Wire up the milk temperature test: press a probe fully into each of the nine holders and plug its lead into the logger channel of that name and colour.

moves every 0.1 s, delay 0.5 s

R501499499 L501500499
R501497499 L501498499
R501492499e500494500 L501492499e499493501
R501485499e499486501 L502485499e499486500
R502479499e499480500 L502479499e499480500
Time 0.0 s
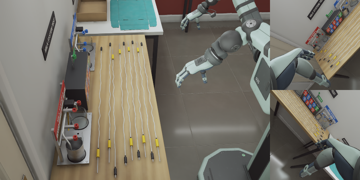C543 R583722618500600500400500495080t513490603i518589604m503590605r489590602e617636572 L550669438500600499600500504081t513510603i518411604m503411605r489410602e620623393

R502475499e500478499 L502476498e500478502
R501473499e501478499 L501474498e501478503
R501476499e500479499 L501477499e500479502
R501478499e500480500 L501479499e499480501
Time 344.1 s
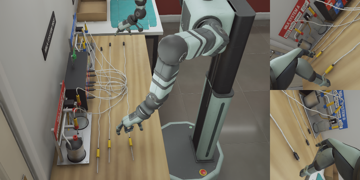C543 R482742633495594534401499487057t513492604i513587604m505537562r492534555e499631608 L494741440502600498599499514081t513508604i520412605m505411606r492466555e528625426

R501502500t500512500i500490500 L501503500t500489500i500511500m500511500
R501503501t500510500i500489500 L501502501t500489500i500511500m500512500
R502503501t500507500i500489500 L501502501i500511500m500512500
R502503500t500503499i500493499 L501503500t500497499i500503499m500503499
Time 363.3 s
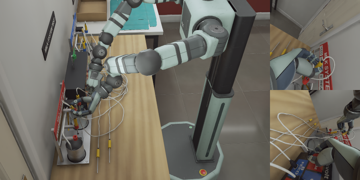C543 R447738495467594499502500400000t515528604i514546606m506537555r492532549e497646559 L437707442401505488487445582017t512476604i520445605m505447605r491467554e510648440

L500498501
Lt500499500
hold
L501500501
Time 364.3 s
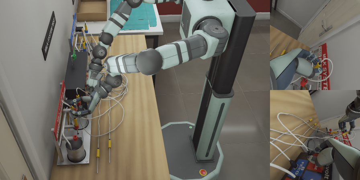C543 R447738494467594499502500400000t515528604i514546605m506537555r492532549e497646559 L436706441401505488487445582019t513476604i520445605m505445605r491466555e511646439

hold
Lt500498500i500502500m500503500
Lt500496500i500504500m500504500
L500499501m500504500
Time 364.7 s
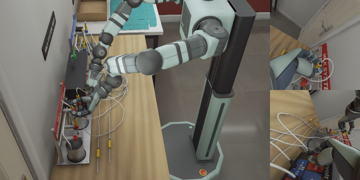C543 R447738494467594499502500400000t515528604i514546605m506537555r492532549e497646559 L436706441401505488487445582019t513476604i520445605m505445605r491466555e511647439

Lt500496500i500504500m500505500
L500500501t500496500i500504500m500505500
Lt500501500i500504500m500505500
Li500504500m500499500
Lt501491497i499503499m500504498
Lt503472489i498510496m499511494r500500498
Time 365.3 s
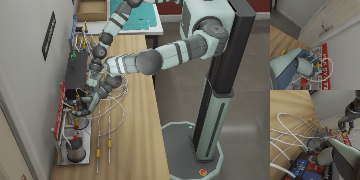C543 R447738494467594499502500400000t515528604i514546605m506537555r492532549e497646559 L436706441401505488487445582013t513474604i520448605m505448605r491466555e511647439

Lt506460477i497516491m499519489
Lt504468484i497514493m499516491r500500497
Lt505466481i497516492m499518490
Lt506464478i496518491m500520488r500500498
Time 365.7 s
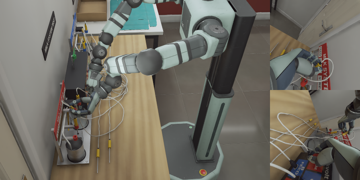C543 R447738494467594499502500400000t515528604i514546605m506537555r492532549e497646559 L436706440401505488487445582011t513475605i520452605m505451606r491466555e511647439

Lt507461474i497520489m500522486r500500498
Lr500500498
R497499503t497498501i498506500m500500505r500502506 Lt507460473i495520490r500500498
R500499503i498508500 L500502503r500499498
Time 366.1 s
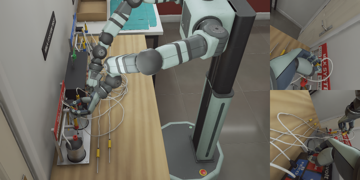C543 R447738494467594499502500400000t515528604i514546605m506537555r492532549e497646559 L436706440401505488487445582006t512470604i520453605m504451605r491466553e511647439

R502499503t496498500i497508499m500500505 L500504505
R504500501i499505500 L501506507
R506500501t500499500i500501500m499500502 L501510509t507460473i496521489r500499498
R509501501500497500500t501500500i500498500 L501513511
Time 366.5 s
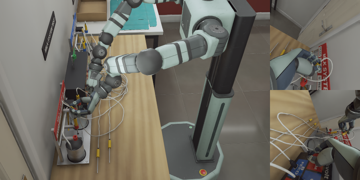C543 R447738494467594499502500400000t515528604i514546606m506537555r492532550e497646559 L436706440401505488487445582005t512470604i520453604m505451605r491466550e511647439

R509501502500496500500m500500502 L501514511
R508501502500497500500m500500501 L501514511
R505500501500498500500 L501513511
L501513510
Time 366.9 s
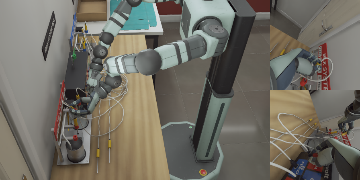C543 R448738495466594500502500400006t511526604i513554605m506536561r492534555e497645559 L436707441401504487487445583005t513469604i519452605m505451605r491465549e510647439

L501513511
L501514511
L501509508
L501509508501501498500
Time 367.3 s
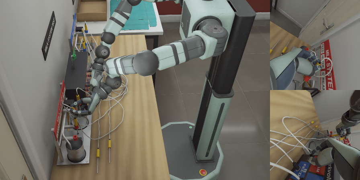C543 R451738495466594498506500400005t512526605i513552605m505536562r492534555e497643560 L436711444401505487487445583005t513469604i521453605m506451605r491464547e508651442

hold
hold
hold
hold
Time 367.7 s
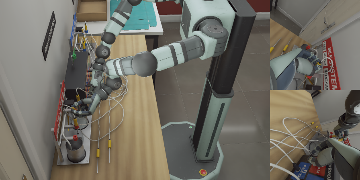C543 R452738495466594498507500400005t512526605i513552605m505536562r492534555e497643560 L436713446401504487487446583005t514470604i521452605m506451605r491464547e507654445

R499500502
R498501502
hold
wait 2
Rt500503500i500498500 L501504505t505461474m498522487
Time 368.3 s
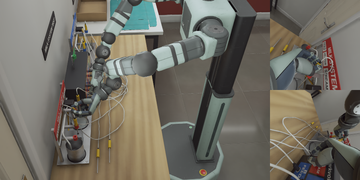C543 R452738495466594498507500400005t512526605i513552605m505536562r492534555e497644560 L436714446401504487487446583005t514470604i521452605m506451605r491464547e507654445

Rt500505500i500496500 L501501502t502474487i496511495m499513493r500501503
Rt500505500 L501500502t500496498i499499499m500500498r500502506
R500499501t500501500i500496500 L502500503t499507501i500492500m500493500r500501506
Rt500502500i500499500 L504500504t499509501i500492500m499493500r500501505
Rt500509497i501492497m500500499r500500499 L508498504t499510501i499493500m499494500r500500504
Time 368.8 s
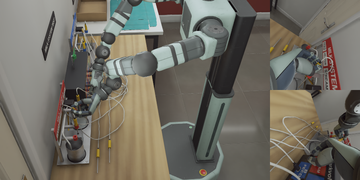C543 R451739495466594498506500400005t512526605i513552605m505536562r492534555e497644560 L436714446401504487487446583005t514470604i521452605m506451605r491464547e507654445

Rt501517494i503485494m500500497r500500497 L516493504t499505500i499494500m499497500e500500498
Rt502521492i504482492 L522492507501500500500t500501500e495489511
Rm500500497 L522492509i500499500m500501500e486470533
Rm500500497r500500498 L519490506t500499500i500502500e485462542
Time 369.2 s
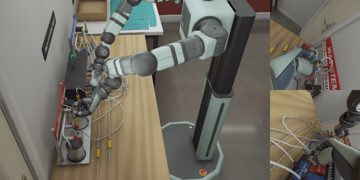C543 R451739495466594498506500400001t513529605i513549605m505536562r492534555e497644560 L435713446401506488487445583009t514471604i521449605m506448605r491466552e507653444

Rr500500498 L513491502499499500500e492475528
Rm500500497r500500498 L506496500499499500500
Rr500500498 Li500501500
hold
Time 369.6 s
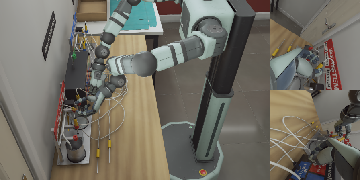C543 R451739495466594498506500400000t514532604i514546604m505536560r492534553e497643560 L441712448401506489487444582024t512479604i520441605m505443605r491466556e507651445

Rm500500498r500498499
hold
hold
hold
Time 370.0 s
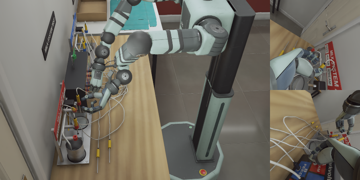C543 R451739496466594498507500400000t514533604i514546604m505537557r492534551e497644560 L446709450401506488487445582022t513478604i520443605m505444605r491466556e503641456

hold
hold
hold
hold
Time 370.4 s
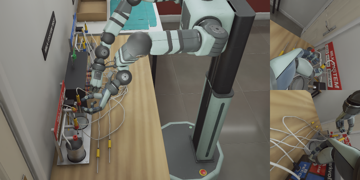C543 R451739495466594498506500400000t514533604i514546604m505537555r492532550e497644560 L446709449401506488487445582022t513478604i520444605m505444605r491466556e503641457

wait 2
R497499501
R494499502
R491498502
R488498503
R485498503
R483498504
R482498505
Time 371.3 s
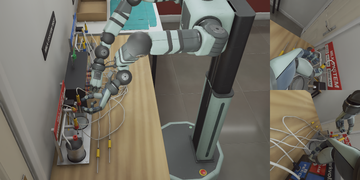C543 R451739495467594498507500400000t515533604i514546604m505537554r492532549e497644560 L446709449401506488487445582022t513478604i520444605m505444605r491466556e503641457

R482498505
R482498506
R482497506
Rt497516494i501490496
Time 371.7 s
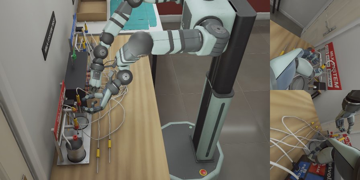C543 R450739495468595498508500400000t517532604i515546604m505537554r492532549e497646560 L447709449401506488487445582022t513478604i520444605m505444605r491466556e503641457

hold
R482498506
hold
hold
R481498505
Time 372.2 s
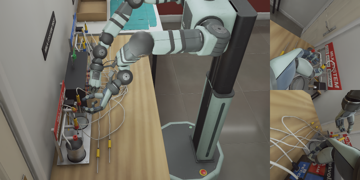C543 R450739495469595497508500400000t518532604i515546604m505537554r492532549e497647559 L447709449401506488487445582022t513478604i520444605m505444605r491466556e503641457

R479498506
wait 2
Rt492510497
hold
Ri501487495
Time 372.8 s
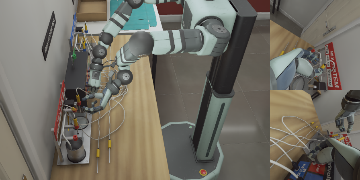C543 R449739495469595497508500400000t520533604i516548605m505537554r492532549e497647560 L447709449401505488487445582022t513478604i520444605m505444605r491466556e503641457

Rt490511497i501489496
R490499504i501490497
R488499504
R487499504
